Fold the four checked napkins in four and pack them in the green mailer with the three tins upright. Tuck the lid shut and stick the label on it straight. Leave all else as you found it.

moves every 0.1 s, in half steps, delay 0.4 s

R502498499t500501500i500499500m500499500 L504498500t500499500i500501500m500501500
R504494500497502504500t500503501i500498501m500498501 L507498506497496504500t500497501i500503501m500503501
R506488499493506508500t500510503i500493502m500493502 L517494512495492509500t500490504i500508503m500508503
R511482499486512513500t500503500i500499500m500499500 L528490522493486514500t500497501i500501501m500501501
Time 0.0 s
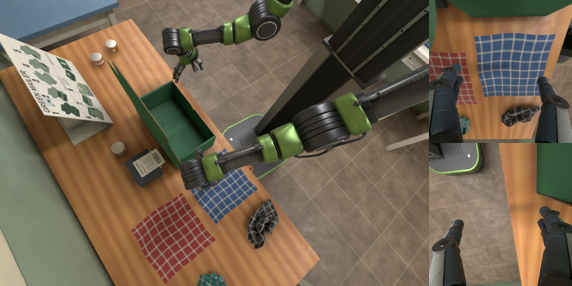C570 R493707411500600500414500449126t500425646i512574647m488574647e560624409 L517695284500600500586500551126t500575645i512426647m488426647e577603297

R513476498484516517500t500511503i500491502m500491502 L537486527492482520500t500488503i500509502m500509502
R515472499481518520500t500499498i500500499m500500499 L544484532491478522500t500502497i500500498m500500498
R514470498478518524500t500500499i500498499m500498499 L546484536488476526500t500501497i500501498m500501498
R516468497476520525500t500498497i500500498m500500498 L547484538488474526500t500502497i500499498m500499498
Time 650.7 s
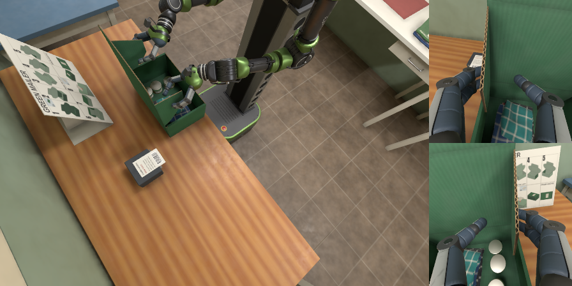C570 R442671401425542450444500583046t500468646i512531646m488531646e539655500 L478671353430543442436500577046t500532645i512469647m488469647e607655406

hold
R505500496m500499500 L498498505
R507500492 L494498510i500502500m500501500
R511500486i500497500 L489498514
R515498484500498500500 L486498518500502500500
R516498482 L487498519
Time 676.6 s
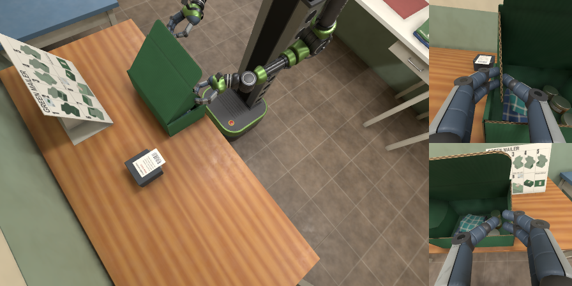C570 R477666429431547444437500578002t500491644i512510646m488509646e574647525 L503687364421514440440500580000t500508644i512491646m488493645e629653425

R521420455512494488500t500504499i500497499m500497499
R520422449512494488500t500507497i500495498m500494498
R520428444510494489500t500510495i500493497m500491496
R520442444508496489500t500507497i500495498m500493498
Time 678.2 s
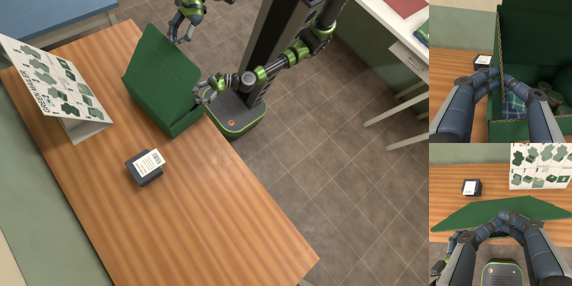C570 R481644393448571453433500574000t500495645i512505646m488504645e534657491 L503687364421514440440500580000t500508644i512491647m488493645e628653425

R500504500
hold
hold
hold
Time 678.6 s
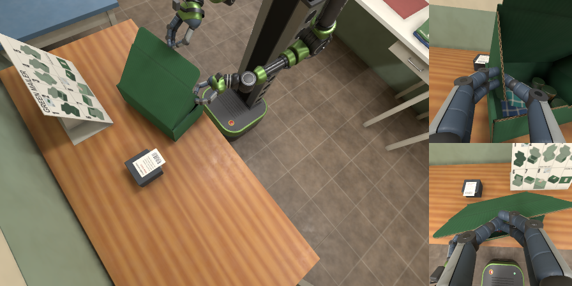C570 R480644392448571452432500574000t500496645i512505646m488504646e534656490 L503687364421514440440500580000t500508644i512491647m488493645e628653425

hold
hold
hold
hold
hold
hold
hold
hold
hold
hold
hold
hold
hold
hold
hold
hold
hold
hold
hold
hold
hold
hold
hold
hold
hold
Rt500502499m500499500 Lt500491496i500509497
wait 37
Li500510496m500505498
hold
hold
hold
hold
Rt500501499
hold
Rt500502499
R500502500
R499492498499496498500
R500482496501490497500
R499476494501486497500
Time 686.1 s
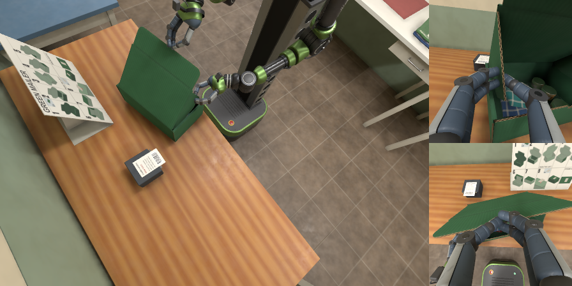C570 R480644391448571452432500574000t500495645i512505646m488503646e533656490 L503687364421514440440500580000t500508644i512491647m488493645e628653425

R500474491502484499500
R495484485502484499500
R491496480502484499500
R485506474503484496500m500498499
R484514472501486497500t500503499
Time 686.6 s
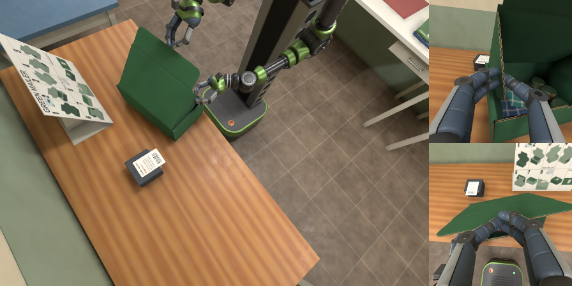C570 R480642390451571450429500570000t500495645i512505646m488504646e531656486 L503687364421514440440500580000t500508644i512491647m488493645e629653425

R486522476502486499500
R493528481500488500500
R497530488500490500500
R502530495500492500500
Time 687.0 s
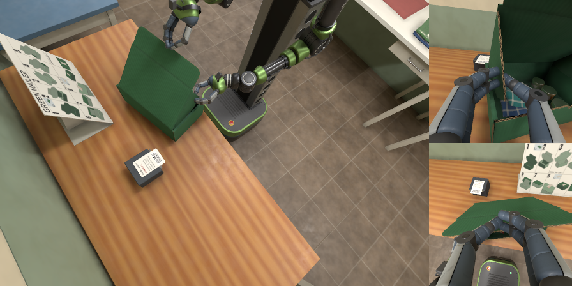C570 R478641386457573447422500563000t500495645i512505646m488504646e527655482 L503687364421514440440500580000t500508644i512491647m488493645e629653425

R507528506
R513522514498498501500
R516518519496500502500
R516516519
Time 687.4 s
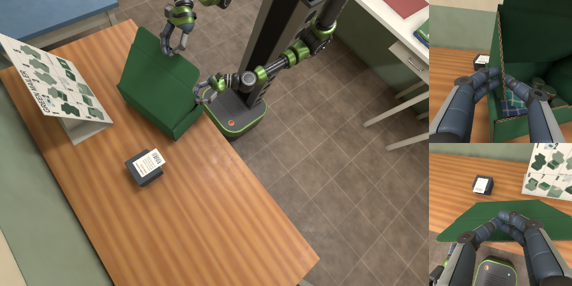C570 R477646383461573444418500558000t500496645i512505646m488504646e526654482 L503687364421514440440500580000t500508644i512491647m488493645e629653425

R513516518496500502500
R512516516
R511518515496500502500
R511520515
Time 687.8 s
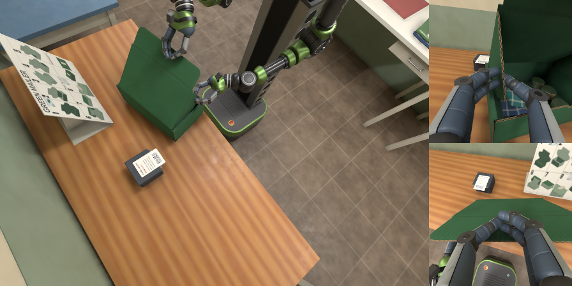C570 R479649384461572443418500557000t500496645i512505646m488504646e529656486 L503687364421514440440500580000t500508644i512491646m488493645e629653425

R510524513496500502500
R510526511
R510526511498500501500 Li500508498
R509526509498500501500
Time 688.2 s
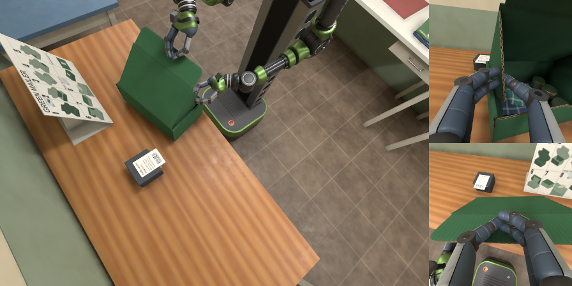C570 R480652387460571442418500557000t500496645i512505646m488504646e532656490 L503687364421514440440500580000t500509644i512492646m488493645e629653425

R509528509496500502500
R507528506
R506522504498500501500
hold
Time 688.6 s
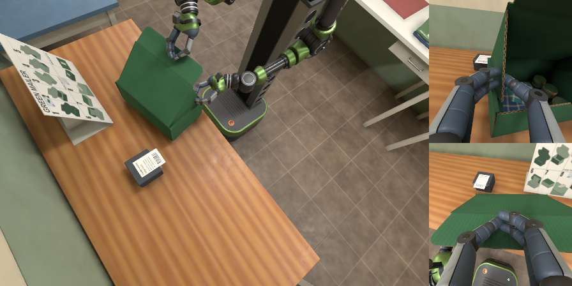C570 R481655388459569440418500557000t500496645i512505646m488505646e535657493 L503687364421514441440500580000t500508644i512493646m488492646e629653425

Li500505498m500508497
R504508503m500497500
hold
hold
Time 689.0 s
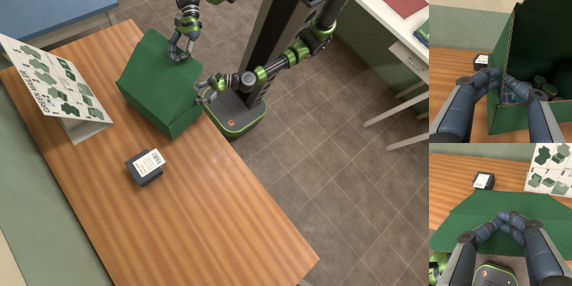C570 R482657389458567439418500557000t500496645i512505646m488504646e537657496 L503687364421514441440500580000t500508644i512493646m488491646e629653425

hold
Rt500502499
hold
hold
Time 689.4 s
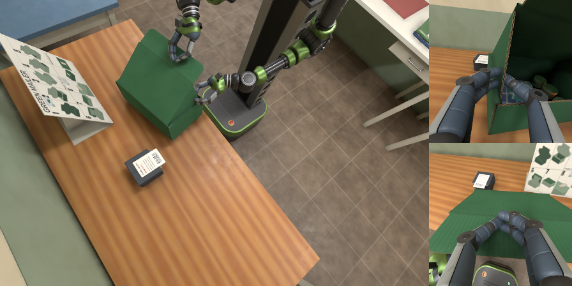C570 R482658389458567439418500557000t500496645i512505646m488504646e537657496 L503687364421514441440500580000t500508644i512493646m488491646e629653425

hold
hold
hold
hold
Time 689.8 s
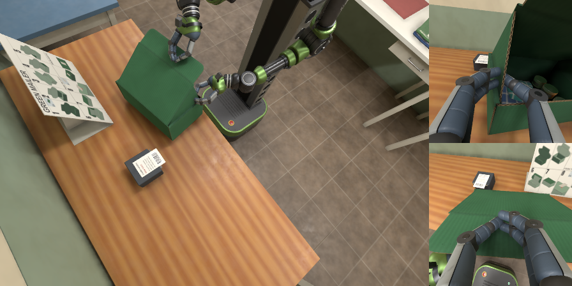C570 R482658389458567439418500557000t500496645i512505646m488504646e537657496 L503687364421514440440500580000t500508644i512493646m488491646e629653425

hold
hold
hold
hold
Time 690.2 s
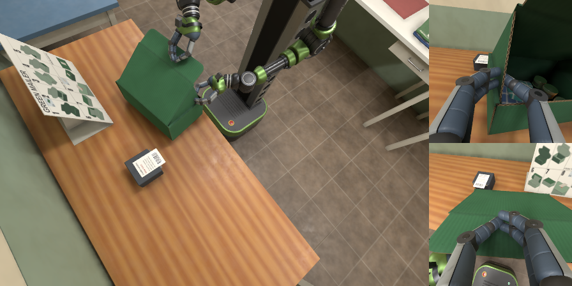C570 R482658389458567439418500557000t500496645i512505646m488504646e537657496 L503687364421514440440500580000t500508644i512493646m488491646e629653425

hold
hold
hold
hold
hold
hold
hold
hold
hold
Lm500509496
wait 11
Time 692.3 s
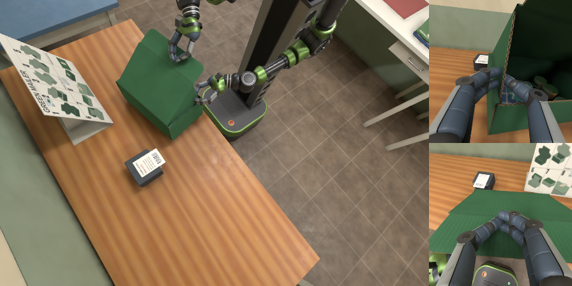C570 R482658389458567439418500557000t500496645i512505646m488504646e537657496 L503687364421514440440500580000t500508644i512493646m488491646e629653425

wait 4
Rt500501499m500499499
hold
Rt500502499
Rm500498500
R504508500 L502500499
R505510497 L502502499
R507512492 L503506496
R508514489 L505510496i500504499m500510495
R510516489 L506512493
R510516489 L506514493
R510518489 L504514494
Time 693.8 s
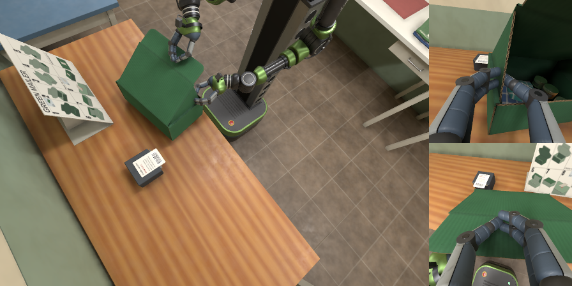C570 R482658388458567439418500557000t500496644i512505646m488504646e537657496 L503688363421514441440500580000t500508644i512493646m488492646e628653425

R511518486 L506514493
R509516487 L506512493
R510516489 L504510494
R509514491 L503510496
